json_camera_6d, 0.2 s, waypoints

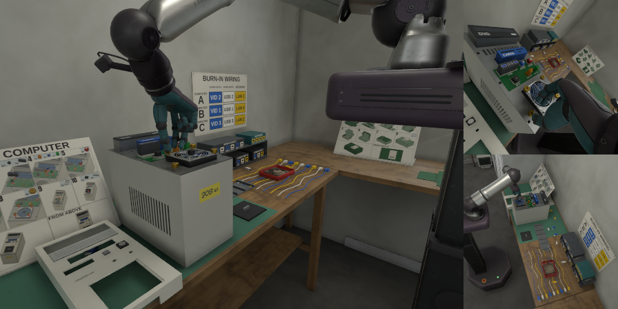R -134 -23 570, 0 97 26, 32 -25 91, 25, tips 15 27 124, 23 66 125, 6 67 125, -10 40 66, -22 39 60. Base. Camera 422, 0 -97 -26
{"arm": {"position": [-0.134, -0.023, 0.570], "rotation": [-0.946, -0.088, 0.310, 0.323, -0.246, 0.914], "gripper": 0.025, "thumb": [0.015, 0.027, 0.124], "index": [0.023, 0.066, 0.125], "middle": [0.006, 0.067, 0.125], "ring": [-0.010, 0.040, 0.066], "little": [-0.022, 0.039, 0.060]}, "base": [0.000, 0.000, 0.000]}

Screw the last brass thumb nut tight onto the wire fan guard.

{"arm": {"position": [-0.131, -0.021, 0.565], "rotation": [-0.949, 0.078, -0.306, -0.316, -0.253, 0.915], "gripper": 0.025, "thumb": [0.015, 0.027, 0.124], "index": [0.023, 0.066, 0.125], "middle": [0.006, 0.067, 0.125], "ring": [-0.010, 0.041, 0.066], "little": [-0.021, 0.039, 0.060]}, "base": [0.000, 0.000, 0.000]}
